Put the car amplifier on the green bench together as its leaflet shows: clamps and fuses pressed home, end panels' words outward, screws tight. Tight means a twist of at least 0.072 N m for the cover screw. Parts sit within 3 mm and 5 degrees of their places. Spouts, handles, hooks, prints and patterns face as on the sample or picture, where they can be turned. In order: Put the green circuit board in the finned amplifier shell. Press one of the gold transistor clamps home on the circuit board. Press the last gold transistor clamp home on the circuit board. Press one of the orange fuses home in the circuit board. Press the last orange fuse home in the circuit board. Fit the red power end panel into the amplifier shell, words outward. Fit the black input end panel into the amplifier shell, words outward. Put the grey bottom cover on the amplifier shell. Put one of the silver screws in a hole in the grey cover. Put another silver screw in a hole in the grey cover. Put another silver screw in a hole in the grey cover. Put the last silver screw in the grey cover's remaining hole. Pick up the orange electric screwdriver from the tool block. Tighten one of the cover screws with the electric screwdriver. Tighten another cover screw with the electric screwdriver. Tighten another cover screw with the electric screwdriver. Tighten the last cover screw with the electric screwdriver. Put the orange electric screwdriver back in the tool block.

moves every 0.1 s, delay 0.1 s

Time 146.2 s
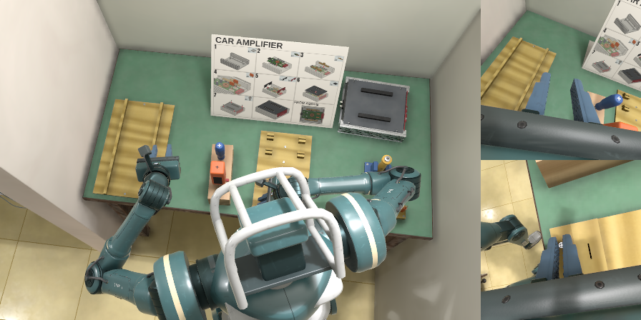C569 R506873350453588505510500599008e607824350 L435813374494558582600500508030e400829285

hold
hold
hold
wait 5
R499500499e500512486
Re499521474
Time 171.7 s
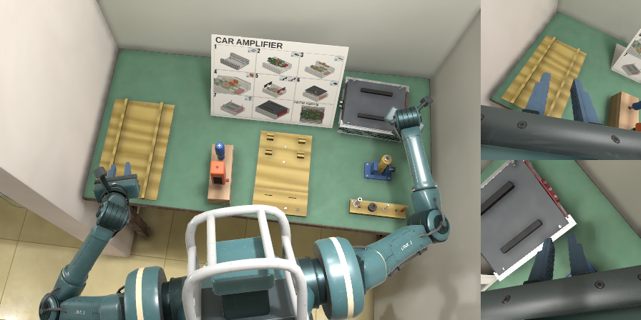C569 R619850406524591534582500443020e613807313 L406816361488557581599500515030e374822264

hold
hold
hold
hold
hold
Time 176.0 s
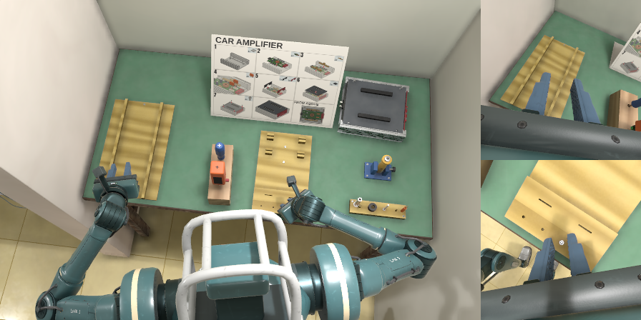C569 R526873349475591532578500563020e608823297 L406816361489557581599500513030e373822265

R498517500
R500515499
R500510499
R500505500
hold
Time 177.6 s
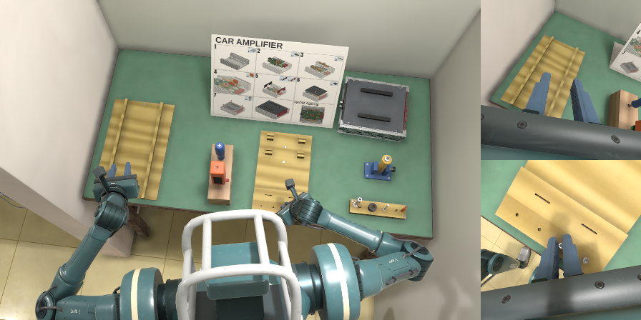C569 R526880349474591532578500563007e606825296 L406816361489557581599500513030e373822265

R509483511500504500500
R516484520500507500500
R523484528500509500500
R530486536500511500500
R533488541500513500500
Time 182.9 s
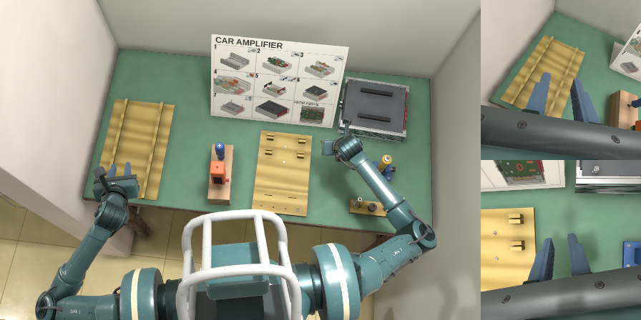C569 R565863396497591541600500508020e608816308 L406816361489557581599500513030e373822265

R470507454500490501500
R470508453499490500500
R470509454499491500500
R470511454500491500500
R472511456500491500500
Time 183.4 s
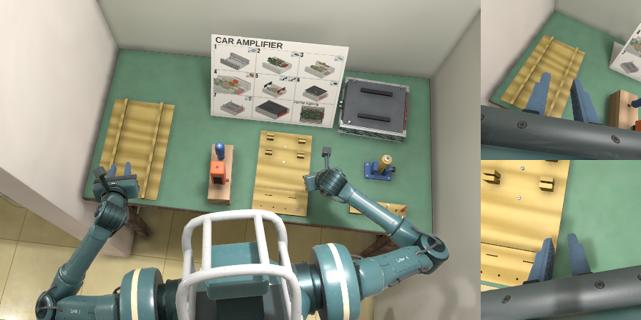C569 R548867367489591539596500528020e613815299 L406816361489557581599500513030e373822265

R476510463499492501500
R481509471499494501500
R487507480500496500500
R493504488500498500500
hold
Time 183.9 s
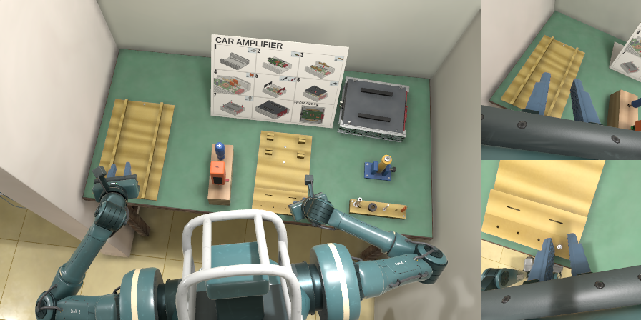C569 R537871350484591538592500539020e612818293 L406816361489557581599500513030e373822265

hold
R500500501
hold
R500503500
R500508500500499500500
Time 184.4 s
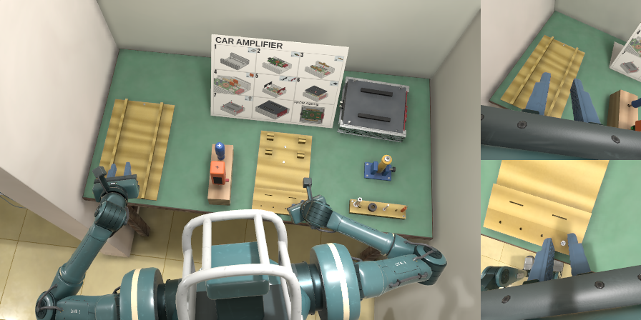C569 R536872348483591537592500540020e612819293 L406816361489557581599500513030e373822265

R500514499
R500518499
R500518500
R500513500
R500507500
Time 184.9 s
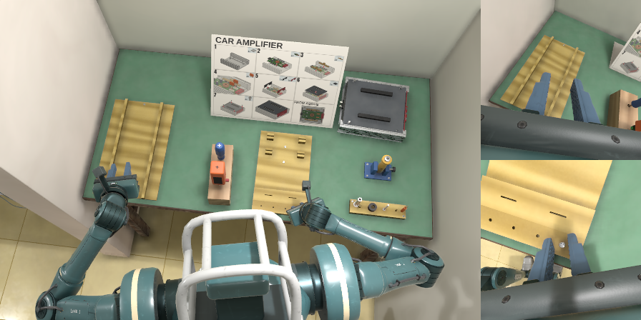C569 R536879348483591537591500541020e611821291 L406816361489557581599500513030e373822265

R500503500
hold
hold
R500500500500500500480
hold
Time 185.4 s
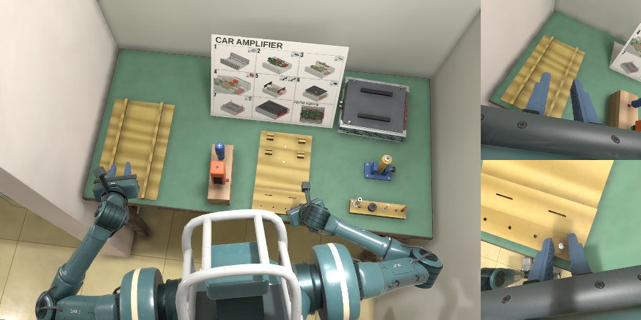C569 R536881348483591537591500541020e611822291 L406816361489557581599500513030e373822265

hold
hold
hold
R500498500
R500495500
R500490501
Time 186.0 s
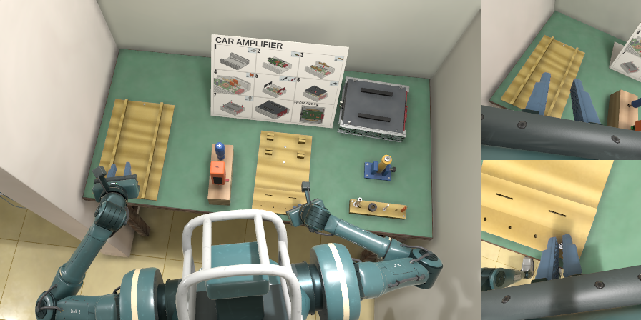C569 R536881348483591537591500541007e611822291 L406816361489557581599500513030e373822265

R501486502
R504482505500502500500
R508480511500503500500
R515478521500505500500
R520477528500507500500
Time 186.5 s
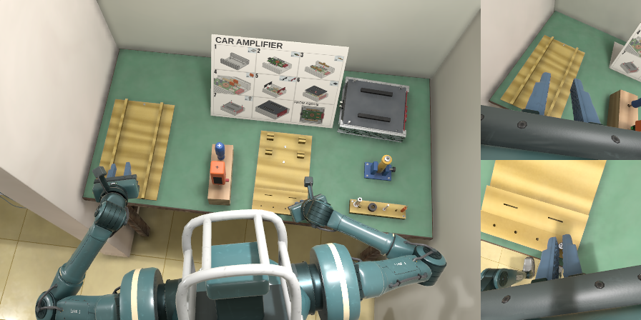C569 R538873350484591538592500539007e612818293 L406816361489557581599500513030e373822265

R526476535500509499500
R529476539500510500500
R530477541500510500500
R530477541500510500500
R530477541500510500500
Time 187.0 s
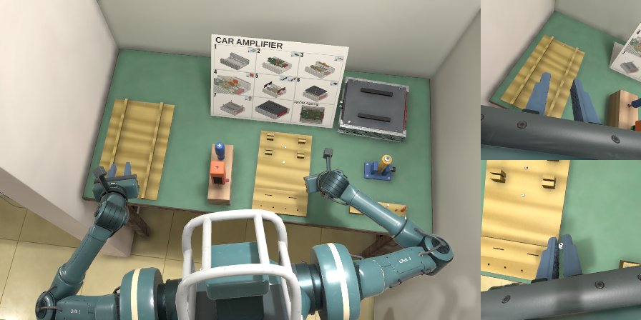C569 R551860369490591539597500524007e614812299 L406816361489557581599500513030e373822265

R531478540500511500500
R534481539500511499500
R538485537501511499500
R541491535501511500500
R543495533500512500500
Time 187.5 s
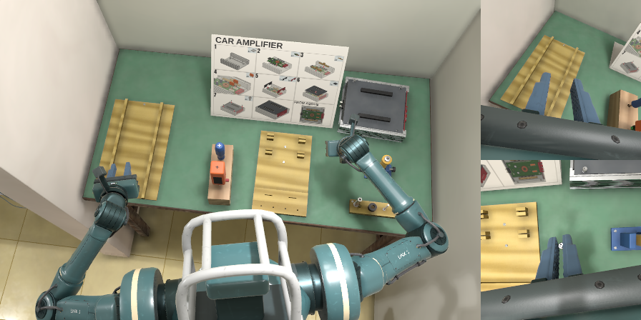C569 R566850389497592540600500506007e612810307 L406816361489557581599500513030e373822265

R544498533500512499500
R545500533501512499500
R546503531501512499500
R546506527500511499500
R545512519500510499500
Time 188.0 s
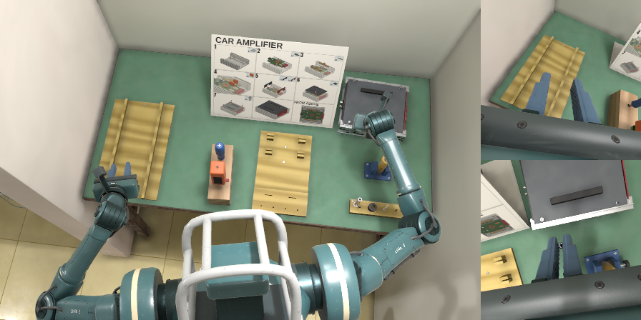C569 R590848408506592540599501484007e607810315 L406816361489557581599500513030e373822265

R543518510501509499500
R542525501501507499500
R538530494500506499500
R530529492500504499500
R522525493500503500500
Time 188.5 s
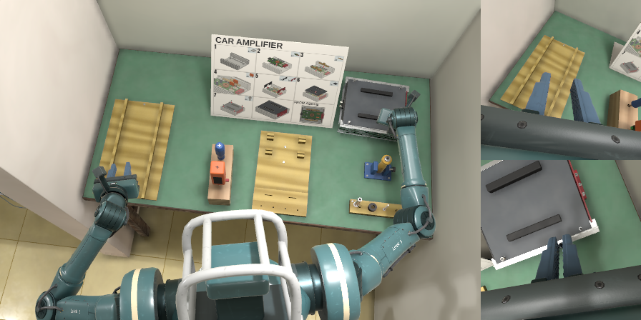C569 R613857415513591538595500468007e605810318 L406816361489557581599500513030e373822265

R512518495
R505511498
R501506499
hold
hold
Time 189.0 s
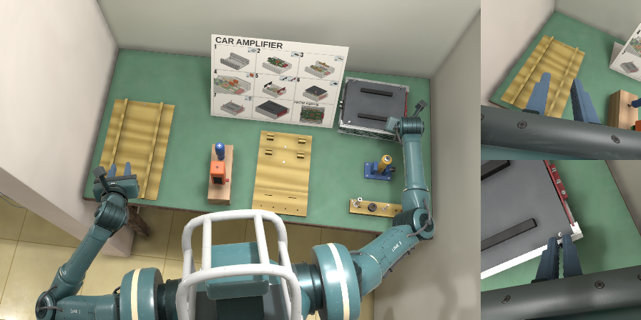C569 R621868412514591538594500465007e605812317 L406816361489557581599500513030e373822265

hold
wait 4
R501500503
R502502505
R503504507500501500500
R504505508501501500500
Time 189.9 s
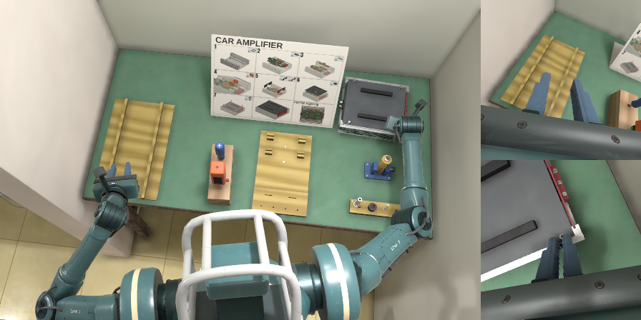C569 R621868414514592538593500465007e604812318 L406816361489557581599500513030e373822265

R503506506
R501507503
R500506501
R500505500
hold
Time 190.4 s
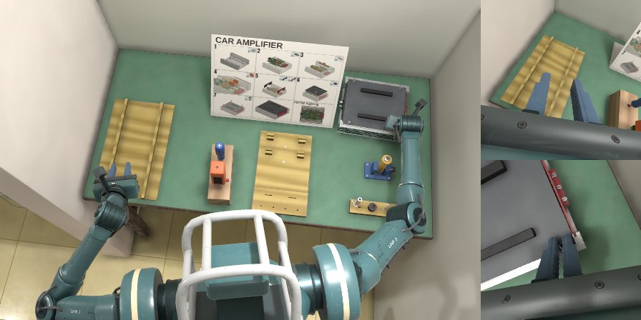C569 R622871416514591538593501464007e601812321 L406816361489557581599500513030e373822265

hold
hold
R499503500500500500510
R499503500500500500509
hold
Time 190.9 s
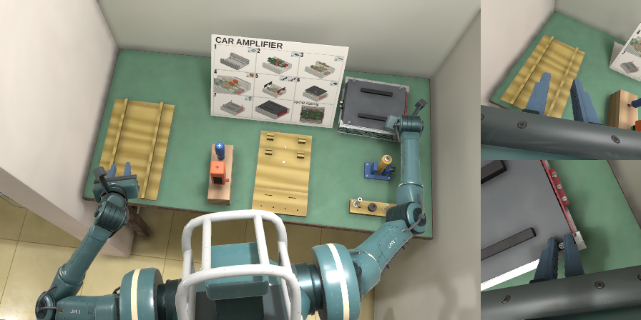C569 R622872416514591538593501464015e601812321 L406816361489557581599500513030e373822265

hold
R501499500
R501496500
R500491500
R500487500
R497483499
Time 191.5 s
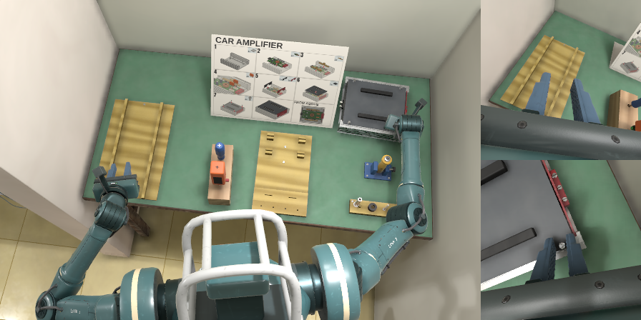C569 R622870416514591539593501464016e602812321 L406816361489557581599500513030e373822265

R492478498499499500500
R483477495499499500540
R473478493500498500540e508500489
R463480490500498500540
R455483488499497500534
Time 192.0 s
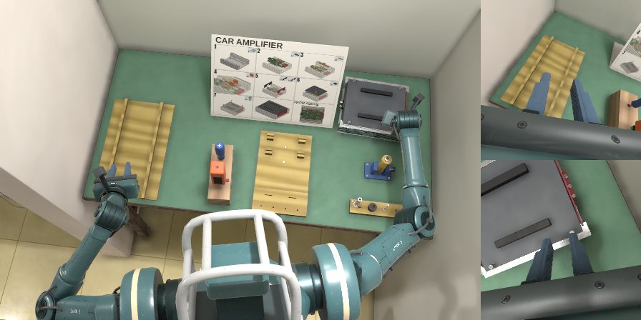C569 R615859414514591538594500466028e606810317 L406816361489557581599500513030e373822265

R450485486499497500500
R448486486500497500500
R450486486500497501500
R449486486499497501500
R448486485499497501500
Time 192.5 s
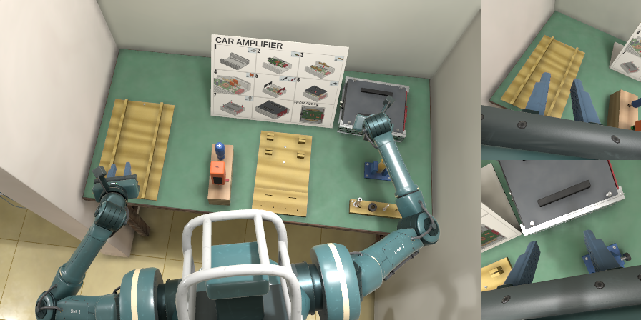C569 R589850406512591539596500471062e608811314 L406816361489557581599500513030e373822265

R448486486499497501500
R448486486499497500500
R449486486500496500500
R448486486500496501500
R448486486499497501500
